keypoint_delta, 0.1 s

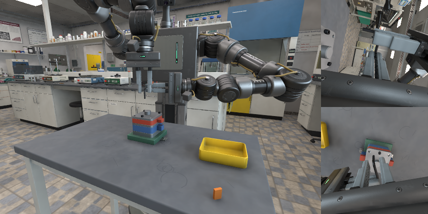R -55 67 559, 0 100 0, -100 0 2, 22. L -45 67 602, -100 0 2, 0 -100 0, 4. Camera 267, 0 23 97, 100 0 0

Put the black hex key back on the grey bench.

R495471503538500498462500500 L500500500500504501500495501
